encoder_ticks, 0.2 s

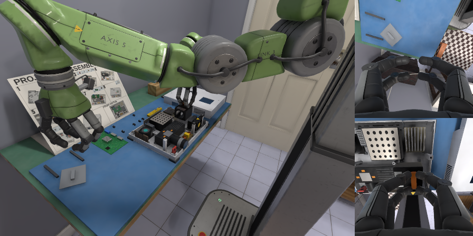R joints -29 -27 66 61 136 125 -105, 400 -23 127, 0 -1 -100, 1 -100 1, 6, tips 19 -11 146, 18 11 146, -18 11 146, -18 -11 146. L joints 40 -13 77 43 52 -137 28, 411 476 218, 0 0 -100, -96 -27 0, 16, tips 18 16 131, 18 -16 131, -18 -16 130, -18 16 130. Torso joints 813. Base. Camera 55 627 506, 43 -73 -53, -84 -54 6
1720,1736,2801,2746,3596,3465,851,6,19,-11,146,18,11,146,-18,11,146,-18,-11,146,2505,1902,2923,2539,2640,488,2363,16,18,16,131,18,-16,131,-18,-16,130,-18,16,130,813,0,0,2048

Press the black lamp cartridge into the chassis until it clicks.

1722,1736,2788,2730,3629,3416,874,0,19,4,139,18,-10,135,-18,-10,135,-18,10,135,2505,1901,2930,2537,2644,483,2367,16,18,16,130,18,-16,131,-18,-16,130,-18,16,130,810,0,0,2048
